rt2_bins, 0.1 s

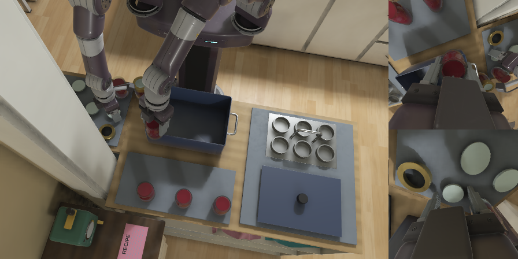R 405 -252 27, 0 0 -100, -77 -63 0, 68. L 498 -57 186, 15 -8 -98, -49 -87 -1, 57. Base. Camera 869 96 1080, -39 -3 -92, -18 98 4

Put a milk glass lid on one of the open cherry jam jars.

0 128 128 128 128 128 128 133 128 128 128 128 128 128 127 128 128 128
